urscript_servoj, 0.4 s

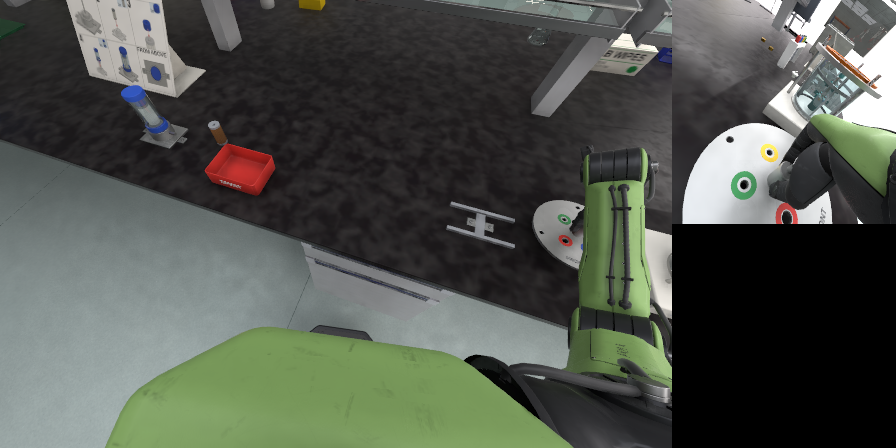R joints 23 42 87 -110 81, 468 -540 880, -1 -3 -100, -15 -99 3, 9, tips 17 30 124, 15 62 126, 7 45 62, -10 43 56. Torso joints 668. Base. Camera 117 6 1405, 48 7 -87, 13 -99 0
servoj([0.4065, 0.7376, 1.5231, -1.9276, 1.4159])
rq_move(232)
set_thumb([0.017, 0.030, 0.124])
set_index([0.015, 0.062, 0.126])
set_middle([0.007, 0.045, 0.062])
set_ring([-0.010, 0.043, 0.056])
set_torso([0.668])
set_base([0.000, 0.000, 0.0000])

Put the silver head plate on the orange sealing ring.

servoj([0.4813, 0.7545, 1.5155, -1.9575, 1.3386])
rq_move(255)
set_thumb([0.020, 0.066, 0.107])
set_index([0.023, 0.025, 0.106])
set_base([0.000, 0.000, -0.0001])
